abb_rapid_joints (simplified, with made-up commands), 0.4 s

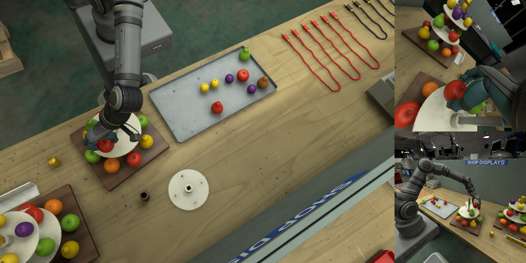R joints -16 39 -41 89 -15 56 91, 491 -217 164, 0 0 -100, -18 -98 0, 43, tips 12 10 105, 18 66 105, 3 66 105. Torso joints 579. Base. Camera 833 -153 909, -30 24 -92, 51 86 6
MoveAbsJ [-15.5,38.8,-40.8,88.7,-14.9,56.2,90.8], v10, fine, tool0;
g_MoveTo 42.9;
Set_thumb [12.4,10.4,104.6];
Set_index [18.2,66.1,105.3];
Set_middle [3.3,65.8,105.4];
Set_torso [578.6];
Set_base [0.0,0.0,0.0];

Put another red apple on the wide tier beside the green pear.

MoveAbsJ [-14.5,39.8,-40.0,88.1,-14.1,56.3,90.0], v20, fine, tool0;
g_MoveTo 28.3;
Set_thumb [13.6,23.3,103.0];
Set_index [17.9,57.8,104.2];
Set_middle [3.4,60.6,104.4];
